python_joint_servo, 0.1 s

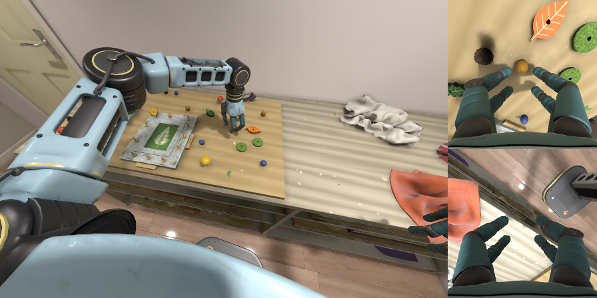R joints 129 106 -113 130 -88 107 75, 312 -401 969, 0 0 -100, -68 74 0, 42, tips 19 -29 131, 19 29 131, -19 29 131, -19 -29 131. L joints 102 22 -114 69 107 -76 87, 568 128 897, 0 0 -100, -72 -69 0, 32, tips 19 24 131, 19 -24 131, -19 -24 131, -19 24 131. Torso joints 651. Base. Head 18 53. Camera 123 21 1342, 57 19 -80, 31 -95 0
right.servo_j([2.248, 1.843, -1.978, 2.276, -1.538, 1.871, 1.301])
right.gripper.move(0.042)
right.move_thumb(0.019, -0.029, 0.131)
right.move_index(0.019, 0.029, 0.131)
right.move_middle(-0.019, 0.029, 0.131)
right.move_ring(-0.019, -0.029, 0.131)
left.servo_j([1.777, 0.379, -1.984, 1.212, 1.873, -1.330, 1.518])
left.gripper.move(0.032)
left.move_thumb(0.019, 0.024, 0.131)
left.move_index(0.019, -0.024, 0.131)
left.move_middle(-0.019, -0.024, 0.131)
left.move_ring(-0.019, 0.024, 0.131)
torso.move(0.651)
base.move(0.000, 0.000, 0.000)
head.move(0.314, 0.929)

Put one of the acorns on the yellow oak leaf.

right.servo_j([2.248, 1.845, -1.977, 2.277, -1.538, 1.872, 1.300])
right.move_thumb(0.019, -0.030, 0.131)
left.servo_j([1.747, 0.376, -1.990, 1.206, 1.855, -1.303, 1.518])
left.gripper.move(0.031)
left.move_index(0.019, -0.023, 0.131)
left.move_middle(-0.019, -0.023, 0.131)
left.move_ring(-0.019, 0.023, 0.131)
